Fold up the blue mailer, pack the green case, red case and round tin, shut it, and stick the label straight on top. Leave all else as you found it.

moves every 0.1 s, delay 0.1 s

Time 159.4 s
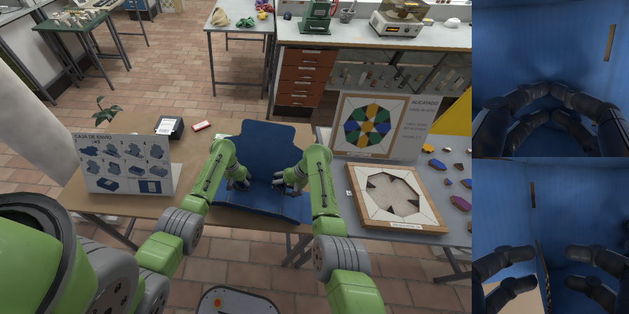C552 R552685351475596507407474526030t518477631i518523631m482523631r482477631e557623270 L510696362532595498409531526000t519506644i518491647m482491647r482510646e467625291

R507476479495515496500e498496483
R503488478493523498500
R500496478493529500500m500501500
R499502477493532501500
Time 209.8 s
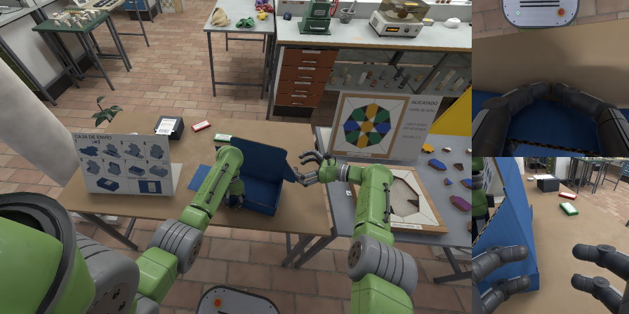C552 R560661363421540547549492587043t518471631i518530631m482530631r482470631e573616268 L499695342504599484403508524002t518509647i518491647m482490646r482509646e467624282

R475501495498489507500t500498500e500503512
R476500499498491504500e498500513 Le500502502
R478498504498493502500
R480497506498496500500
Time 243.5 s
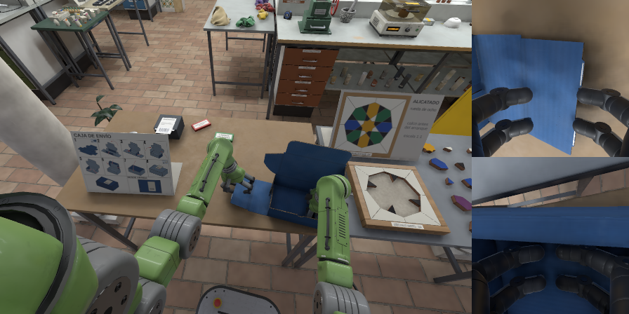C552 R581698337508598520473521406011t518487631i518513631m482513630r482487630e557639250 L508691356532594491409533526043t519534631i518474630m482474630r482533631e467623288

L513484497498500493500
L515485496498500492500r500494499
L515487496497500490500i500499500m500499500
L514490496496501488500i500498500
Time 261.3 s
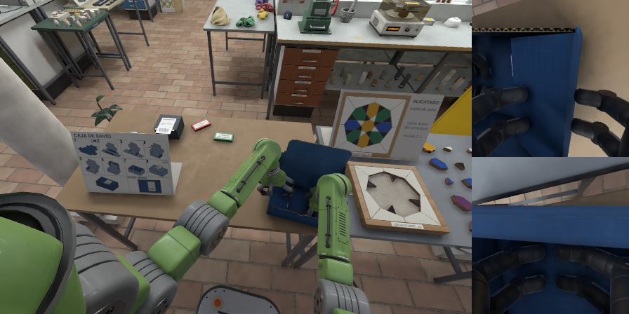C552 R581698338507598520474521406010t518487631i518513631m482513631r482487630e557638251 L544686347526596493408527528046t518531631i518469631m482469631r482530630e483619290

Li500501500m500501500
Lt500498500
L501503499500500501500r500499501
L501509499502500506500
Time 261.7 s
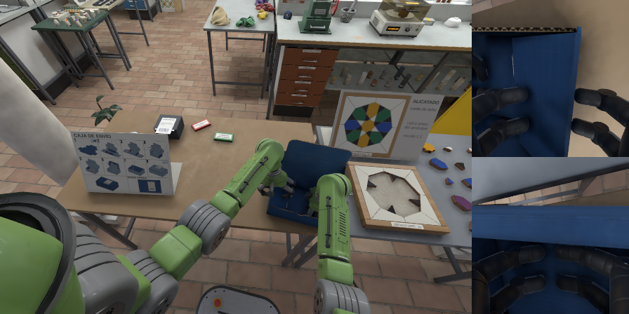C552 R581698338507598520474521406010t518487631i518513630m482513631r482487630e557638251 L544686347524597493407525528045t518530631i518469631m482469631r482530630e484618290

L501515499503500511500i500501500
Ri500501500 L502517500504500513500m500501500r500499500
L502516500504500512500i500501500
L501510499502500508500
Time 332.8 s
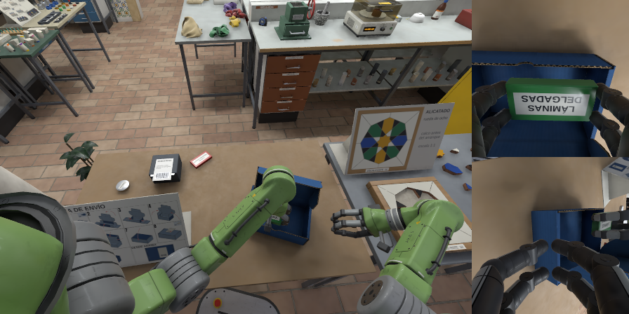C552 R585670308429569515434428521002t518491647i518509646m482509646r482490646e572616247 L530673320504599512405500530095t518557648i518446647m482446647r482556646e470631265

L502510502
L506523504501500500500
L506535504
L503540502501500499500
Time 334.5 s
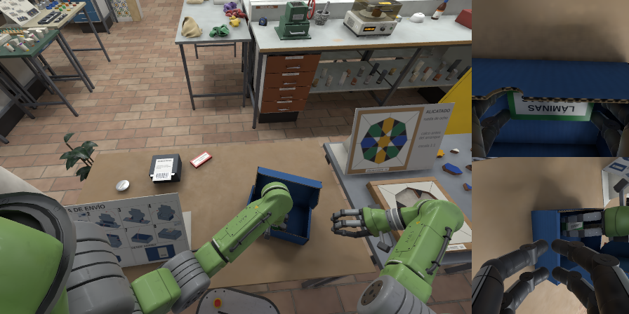C552 R585670308429569515434428521002t518491647i518509646m482509646r482490646e572616247 L533693322504599513405500530098t518558648i518444647m482444647r482558646e470636265

L486452500t500504500i500496500m500495500r500504500
L474456500498499501500t500507499i500492500m500492500r500507500
L460466503
L449476508498498501500t500503499i500495499
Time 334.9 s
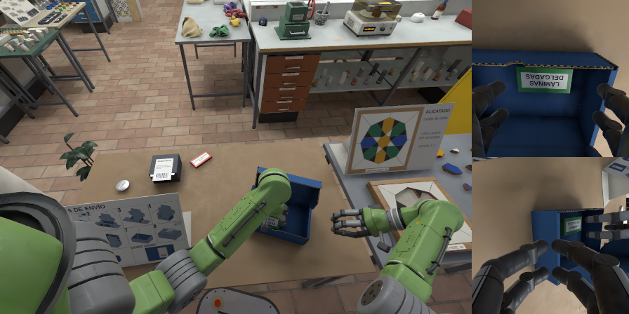C552 R585670308429569515434428521002t518491647i518509646m482509646r482490646e572616248 L525673322505599512405501530110t518564647i518438647m482437647r482563647e466631264

L442485513498496502500
L441490517498494501500m500499500
L445494523500491501500i500499500e491501499
L449497531501488501500e497502508
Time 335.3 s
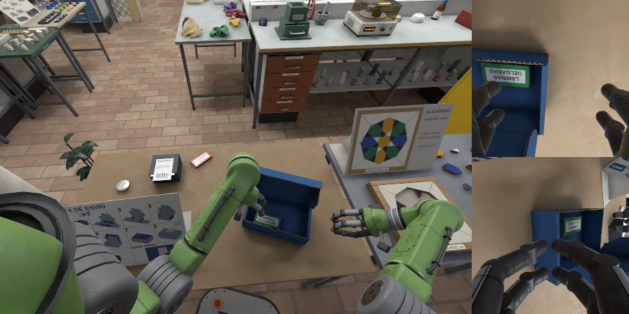C552 R586670308429569515434428521002t518491647i518509646m482509646r482490646e572616248 L503667329504599510403501524115t518566647i518435646m482435647r482565647e460630261

L457499541501482502500e502501520
L464499549502478501500e505498530
L468501553503475501500
L470502555503474501500
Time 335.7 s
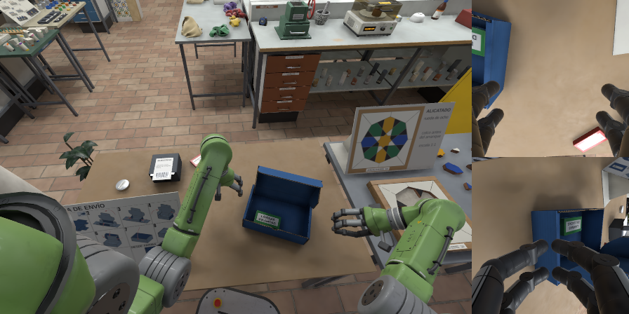C552 R586669308430569515434428521002t518491647i518509646m482509646r482490646e572615248 L486666347500599512400501497116t518566647i518434647m482435647r482565647e462628273

L471503555503476501500
L472505555504478501500
L472508555504479501500
L472510555503480502500
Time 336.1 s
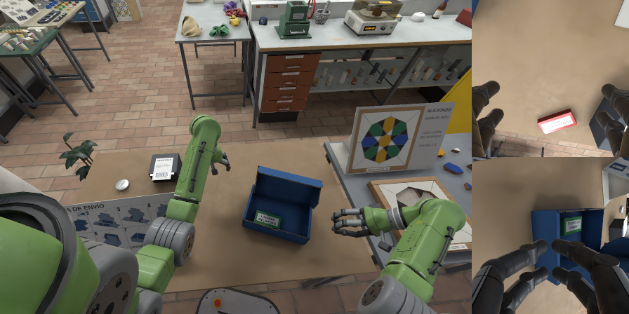C552 R585669307430569515434428521002t518491647i518509646m482509646r482490646e572615247 L474668370495599514407500464116t518566647i518434647m482435647r482565647e462624291

L472512555503482502500
L473511553503483501500
L476509546503485501500
L481507536503488501500
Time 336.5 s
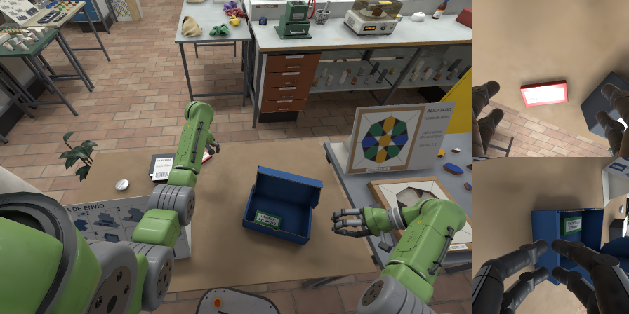C552 R585669307430569515434428521002t518491647i518509646m482509646r482490646e572615247 L464673393489599513419499441116t518566647i518434647m482435647r482565647e461615310

L489504520503493501500
L496500506
hold
hold
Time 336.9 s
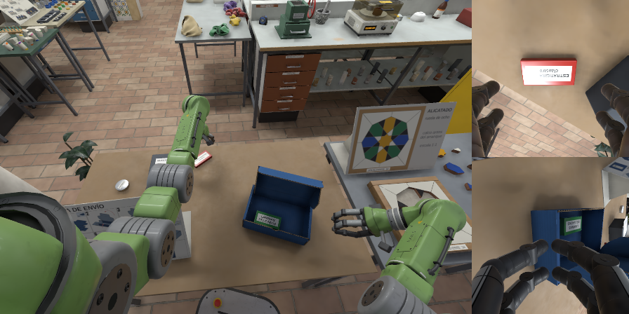C552 R585669307430569515434428521002t518491647i518509646m482509646r482490646e572615246 L460675400487598514425499434116t518566647i518434647m482435647r482565647e461612314

hold
hold
L499516501499499499500e499492507
L499533502498497498500
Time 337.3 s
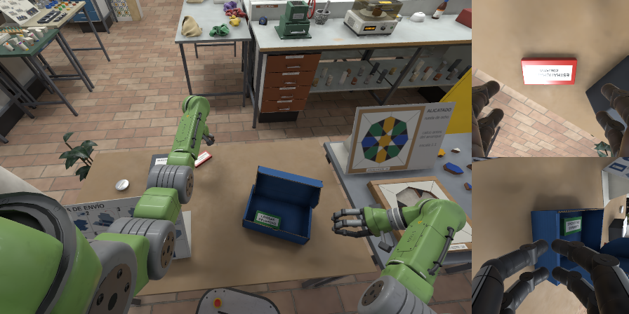C552 R585669307430569515434428521002t518491647i518509646m482509646r482490646e572615247 L460675401487598514425500434116t518566647i518434647m482435647r482565647e461611315

L499542502498497497500
L500543502498499497500
L500532500
L500519499
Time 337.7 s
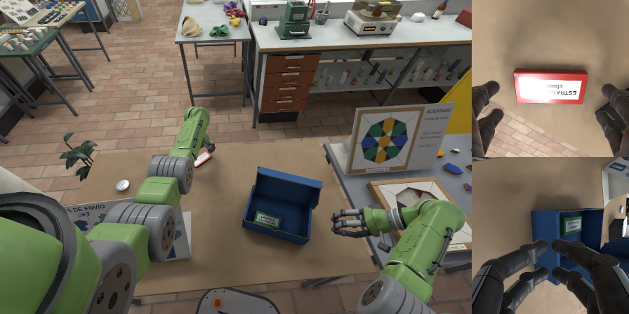C552 R585669307430569515434428521002t518491647i518509646m482509646r482490646e572615247 L460694402490599510427499432116t518566647i518434647m482435647r482565647e460608322

L500509498
hold
hold
hold
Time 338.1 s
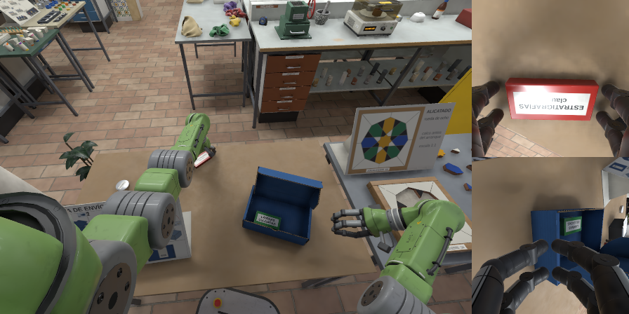C552 R585669307430569515434428521002t518491647i518509646m482509646r482490646e572615247 L460698402490599510427500432116t518566647i518434647m482435647r482565647e460608323

hold
hold
L500498498
hold
hold
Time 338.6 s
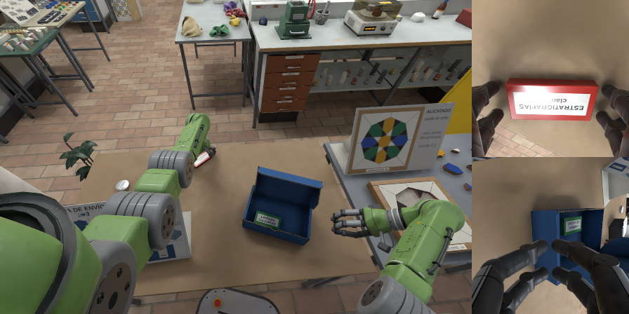C552 R585669307430569515434428521002t518491647i518509646m482509646r482490646e572615247 L460697402490599510427500432116t518566647i518434647m482435647r482565647e461608323

hold
Lt500494500i500506500m500504500r500494500
Lt500488500i500511500m500510500r500489500
Lt500489500i500512500m500511500r500488500
Lt500492500i500512500m500510500r500488500
Lt500502500i500501500m500500499r500499500
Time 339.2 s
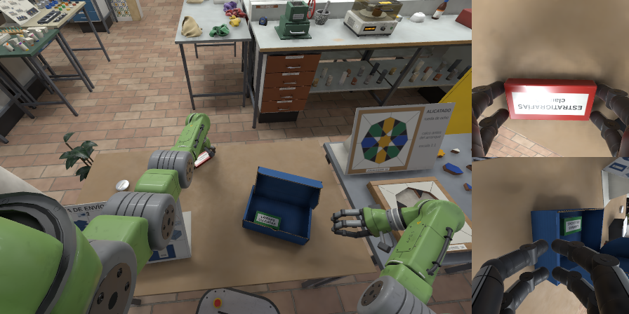C552 R585669307430569515434428521002t518491647i518509646m482509646r482490646e572615247 L460697402490599510427500432097t518556647i518443646m482443647r482556646e461608323

Lt500500501i500510501m500509501r500490501
Lt500492502i500520501m500519501r500480501
Lt500486502i500528500m500527501r500472500
Lt500486501i500526500m500525500
Lm500524500r500471500
hold
Lr500471499
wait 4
L499499497
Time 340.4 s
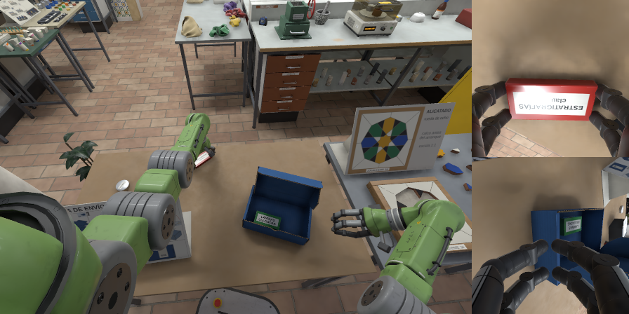C552 R585669307430569515434428521002t518491647i518509646m482509646r482490646e572615247 L460697402490599510427500432094t518556648i518446647m482446647r482556647e460608323

hold
hold
hold
L500489498
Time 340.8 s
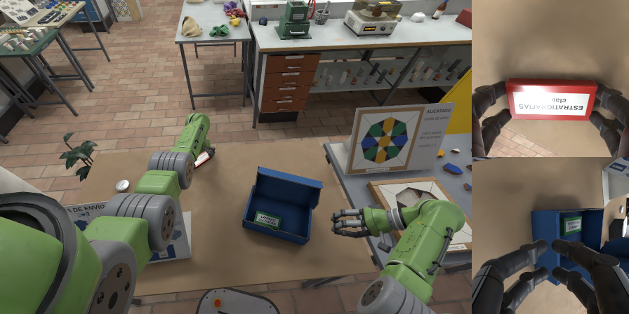C552 R585669307430569515434428521002t518491647i518509646m482509646r482490646e572615247 L460697401490599510427500432094t518556648i518446647m482446647r482556647e460608322

L500476498
L500462497
L502455494500501501500
L506455485501504501500
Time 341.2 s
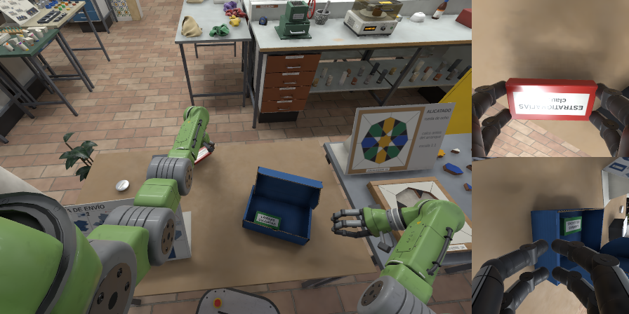C552 R585669307430569515434428521002t518491647i518509646m482509646r482490646e572615247 L460684400490599511426500432094t518556648i518446647m482446647r482556647e460610317

L511462474500508501500e504513473
L517473460500513500500e505521463
L522481451499516500500e505523458
L525487445499518500500
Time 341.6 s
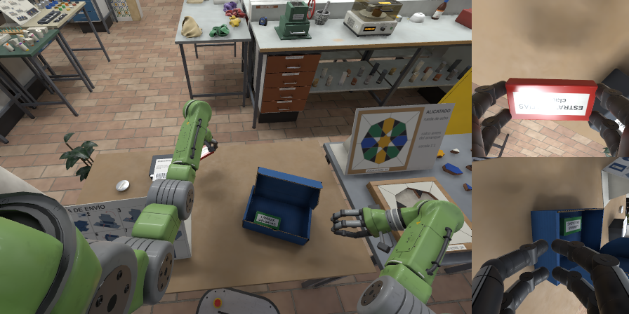C552 R585671307429569515434428521002t518491647i518509646m482509646r482490646e572616247 L467672386492599514416501446094t518556648i518446647m482446647r482556647e462620301

L525489444499519500500
L525491444498519500500
L526493444497520500500
L527496444497522500500
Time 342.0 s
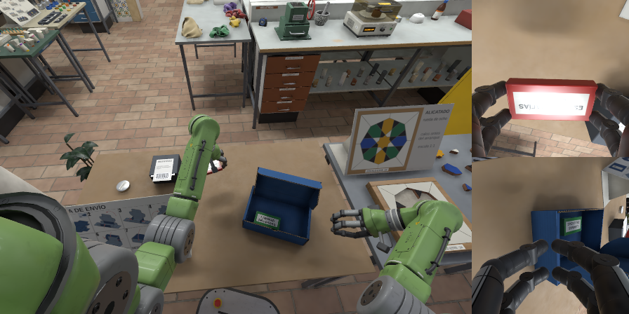C552 R585671307429569515434428521002t518491647i518509646m482509646r482490646e572616247 L478668363495599516404500471094t518556648i518446647m482446647r482556647e462626281

L527497444496523500500
L528498444496523500500
L530499446496522499500
L535501452496520499500
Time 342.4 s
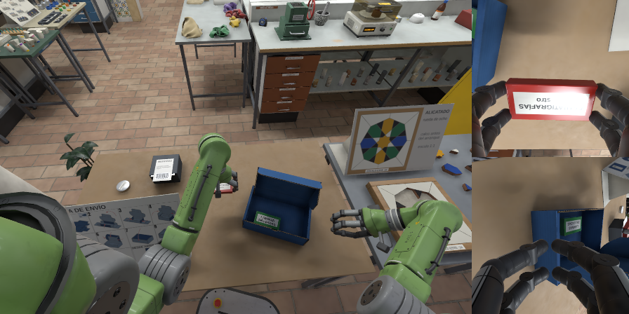C552 R585671308429569515434428521002t518491647i518509646m482509646r482490646e572616248 L490667340500599513400499503094t518556648i518446647m482446647r482556647e460628264

L541502460497518500500
L549503468498514500500
L554504476499511499500
L557507482499508499500
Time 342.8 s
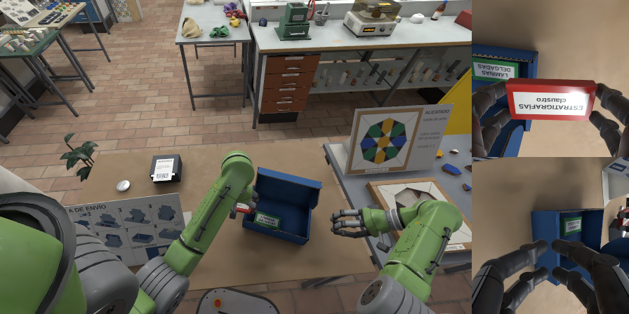C552 R586671308430569515434428521002t518491647i518509646m482509646r482490646e572616248 L509668326502599511403499524094t518556648i518446647m482446647r482556647e462627261

L556510486500506499500
L548512490
L537513494501502498500e518505509
L522508497e511505506
